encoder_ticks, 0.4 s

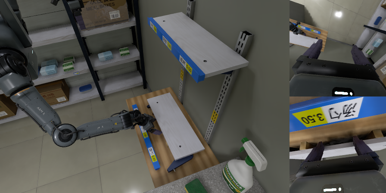R joints 15 41 -25 73 -24 -33 60, 592 -439 38, 60 -8 -79, 13 99 0, 94. L joints 165 6 -132 107 -36 63 -167, 390 33 583, 0 0 -100, 0 100 0, 94. Torso joints 478. Base. Camera 326 -984 954, 25 65 -72, 90 -44 -8
2222,2516,1764,2874,1778,1673,2736,94,3924,2122,545,3261,1637,2767,150,94,478,0,0,2048

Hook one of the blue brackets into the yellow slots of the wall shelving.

2295,2482,1752,2786,1770,1687,2703,94,3924,2121,544,3259,1637,2767,149,94,478,0,0,2048
